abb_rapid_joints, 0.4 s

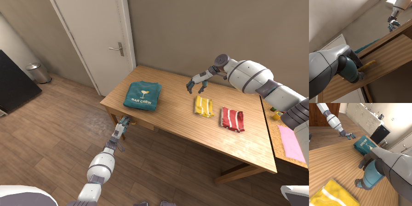R joints 68 47 -64 70 105 -74 -73, 731 -305 969, 0 0 -100, 6 100 0, 44, tips 22 25 153, 30 90 154, 6 90 154. L joints 9 11 -1 59 -20 59 31, 632 223 719, 88 -40 -26, -23 11 -97, 16, tips 22 -39 153, 29 -75 155, 6 -75 155. Torso joints 568. Base. Head 0 49. Camera 106 0 1546, 66 0 -75, 0 -100 0
T_ROB_R: MoveAbsJ [68.0,46.6,-64.0,70.2,105.4,-74.2,-72.5], vmax, fine, tool0;
T_ROB_R: g_MoveTo 44.3;
T_ROB_R: Set_thumb [21.6,25.5,152.8];
T_ROB_R: Set_index [29.7,89.9,154.2];
T_ROB_R: Set_middle [5.7,90.4,154.3];
T_ROB_L: MoveAbsJ [8.5,10.8,-0.9,58.5,-20.4,59.1,30.5], vmax, fine, tool0;
T_ROB_L: g_MoveTo 15.5;
T_ROB_L: Set_thumb [21.9,-38.9,153.4];
T_ROB_L: Set_index [29.4,-75.2,154.7];
T_ROB_L: Set_middle [6.2,-74.5,154.7];
Set_torso [568.2];
Set_base [0.0,0.0,0.0];
Set_head [0.1,48.6];

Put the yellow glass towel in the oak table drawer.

T_ROB_R: Set_thumb [21.8,25.2,152.8];
T_ROB_R: Set_index [29.6,90.1,154.2];
T_ROB_R: Set_middle [5.7,90.1,154.3];
T_ROB_L: g_MoveTo 0.3;
T_ROB_L: Set_thumb [21.5,-46.9,153.5];
T_ROB_L: Set_index [29.4,-66.2,154.8];
T_ROB_L: Set_middle [6.2,-66.0,154.8];
Set_base [0.0,0.1,0.0];
